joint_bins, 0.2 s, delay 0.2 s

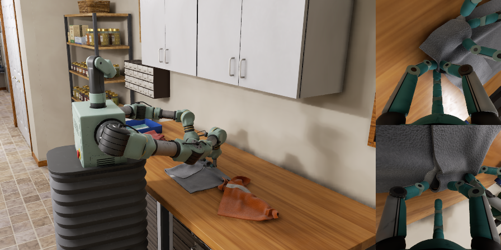R joints 69 -9 -62 40 -125 73 112, 636 180 39, 14 58 -80, 3 81 59, 43, tips 0 -30 147, 25 15 147, -25 15 147. L joints 75 46 -82 72 -103 84 -85, 589 272 33, 6 -41 -91, 13 -90 41, 6, tips 0 10 146, 8 -5 146, -10 -9 146. Torso joints 480. Base. Camera -194 -1433 765, 38 88 -28, 92 -39 1

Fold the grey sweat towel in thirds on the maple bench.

128 125 128 124 128 127 128 69 128 132 128 125 125 128 131 125 128 128 128 128 128 128 128 128 31 128 128 128 128 128 128 128 128 128 128 128 128 128
